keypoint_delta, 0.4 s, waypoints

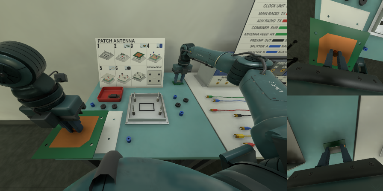R 245 375 569, 0 100 0, 99 0 16, 33. L -215 277 155, 0 100 0, 100 0 1, 15. Base. Head -16 42. Camera 1193, 0 67 74, 100 0 0

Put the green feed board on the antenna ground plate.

R500482500508499502492499498 L500499500485501500515501500 B500500500 E501500
